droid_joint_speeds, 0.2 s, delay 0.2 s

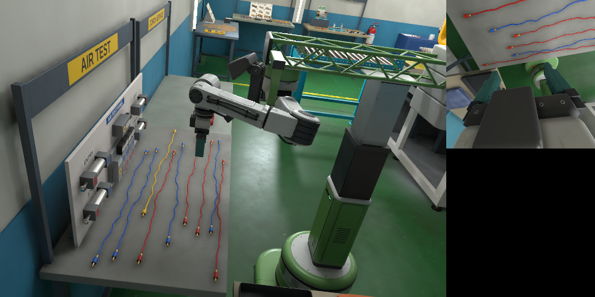R joints -100 97 78 115 -101 -98 -16, 606 252 351, 0 0 -100, 0 -100 0, 94. Torso joints 521. Base. Camera 559 1332 953, -3 -87 -49, -99 -4 12

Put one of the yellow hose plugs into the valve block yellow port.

[0.00, 0.00, 0.00, 0.00, 0.00, 0.00, 0.00, 0.00, 0.000, 0.004, 0.001, 0.00]
